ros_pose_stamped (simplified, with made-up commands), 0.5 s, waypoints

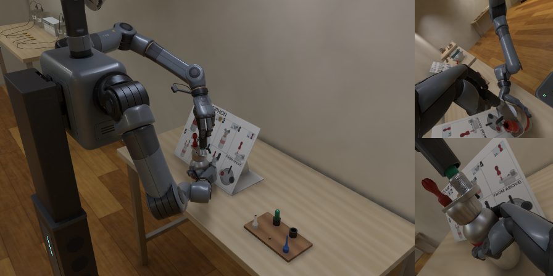R 450 -20 90, 8 95 -29, 100 -9 -1, 65, tips 17 7 123, 27 87 124, 6 89 125, -17 91 121. L 445 -62 286, -1 -3 -100, 28 96 -3, 24, tips 16 -28 123, 25 -68 124, 6 -68 124, -14 -43 56. Base. Camera -368 -1128 1010, 54 69 -49, 78 -62 -1
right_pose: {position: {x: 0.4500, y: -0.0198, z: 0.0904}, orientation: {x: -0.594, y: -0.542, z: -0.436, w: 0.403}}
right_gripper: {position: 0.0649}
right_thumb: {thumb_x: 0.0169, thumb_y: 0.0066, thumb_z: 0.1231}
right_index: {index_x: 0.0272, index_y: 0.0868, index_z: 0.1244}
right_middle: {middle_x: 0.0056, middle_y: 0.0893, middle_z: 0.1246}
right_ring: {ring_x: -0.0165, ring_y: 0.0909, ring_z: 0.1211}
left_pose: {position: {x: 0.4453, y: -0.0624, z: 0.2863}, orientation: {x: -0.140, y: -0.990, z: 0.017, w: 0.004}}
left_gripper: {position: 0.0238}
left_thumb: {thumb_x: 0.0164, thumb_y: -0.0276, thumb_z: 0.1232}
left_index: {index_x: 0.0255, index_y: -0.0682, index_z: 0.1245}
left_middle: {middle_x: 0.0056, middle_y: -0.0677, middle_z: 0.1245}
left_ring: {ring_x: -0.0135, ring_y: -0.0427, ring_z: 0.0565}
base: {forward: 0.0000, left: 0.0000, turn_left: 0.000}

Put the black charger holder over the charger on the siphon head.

right_pose: {position: {x: 0.4501, y: -0.0198, z: 0.0906}, orientation: {x: -0.595, y: -0.542, z: -0.436, w: 0.403}}
right_gripper: {position: 0.0503}
right_thumb: {thumb_x: 0.0186, thumb_y: 0.0235, thumb_z: 0.1224}
right_index: {index_x: 0.0262, index_y: 0.0772, index_z: 0.1245}
right_middle: {middle_x: 0.0056, middle_y: 0.0857, middle_z: 0.1245}
right_ring: {ring_x: -0.0166, ring_y: 0.0872, ring_z: 0.1215}
left_pose: {position: {x: 0.4434, y: -0.0618, z: 0.2753}, orientation: {x: -0.140, y: -0.990, z: 0.017, w: 0.004}}
left_gripper: {position: 0.0088}
left_thumb: {thumb_x: 0.0180, thumb_y: -0.0430, thumb_z: 0.1190}
left_index: {index_x: 0.0246, index_y: -0.0592, index_z: 0.1226}
left_middle: {middle_x: 0.0056, middle_y: -0.0596, middle_z: 0.1214}
left_ring: {ring_x: -0.0134, ring_y: -0.0427, ring_z: 0.0564}
base: {forward: 0.0001, left: 0.0000, turn_left: 0.000}
